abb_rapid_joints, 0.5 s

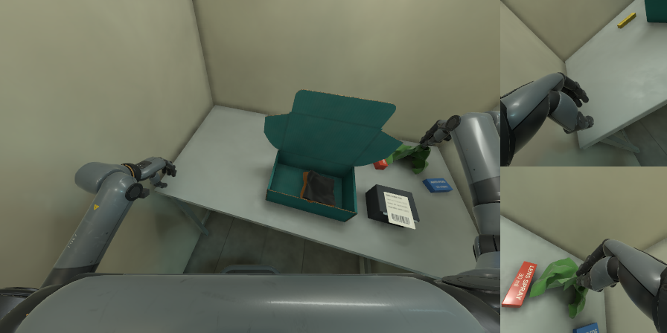R joints 14 60 7 72 47 -57 13, 576 -679 145, 9 -3 -100, 90 -44 10, 0, tips 16 37 124, 24 51 125, 6 50 125, -14 43 56. L joints -21 37 2 136 36 -66 4, 442 302 92, 9 -3 -100, -95 28 -9, 30, tips 17 -24 124, 26 -70 124, 6 -70 124, -15 -70 121. Torso joints 690. Base. Head 0 54. Camera 123 0 615, 58 0 -81, 0 -100 0
T_ROB_R: MoveAbsJ [13.7,59.7,6.9,71.8,47.3,-57.2,12.6], vmax, fine, tool0;
T_ROB_R: g_MoveTo 0.0;
T_ROB_R: Set_thumb [15.9,37.5,124.4];
T_ROB_R: Set_index [23.8,51.3,125.2];
T_ROB_R: Set_middle [5.6,50.0,124.8];
T_ROB_R: Set_ring [-13.6,43.3,56.1];
T_ROB_L: MoveAbsJ [-21.3,36.8,1.6,136.4,35.6,-65.5,4.0], vmax, fine, tool0;
T_ROB_L: g_MoveTo 29.6;
T_ROB_L: Set_thumb [16.7,-23.9,123.5];
T_ROB_L: Set_index [25.6,-69.8,124.5];
T_ROB_L: Set_middle [5.6,-70.2,124.4];
T_ROB_L: Set_ring [-14.7,-70.1,120.7];
Set_torso [689.8];
Set_base [0.0,0.0,0.0];
Set_head [0.1,54.4];

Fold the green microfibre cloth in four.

T_ROB_R: MoveAbsJ [11.0,64.4,14.6,75.7,58.8,-59.5,-0.4], vmax, fine, tool0;
T_ROB_R: Set_thumb [19.1,59.5,116.4];
T_ROB_R: Set_index [22.8,40.7,121.0];
T_ROB_R: Set_middle [5.6,40.7,119.9];
T_ROB_R: Set_ring [-13.4,43.4,56.1];
T_ROB_L: g_MoveTo 29.7;
T_ROB_L: Set_thumb [16.8,-24.5,123.7];
T_ROB_L: Set_index [25.3,-69.0,124.6];
T_ROB_L: Set_middle [5.6,-69.8,124.4];
T_ROB_L: Set_ring [-14.4,-69.6,120.6];
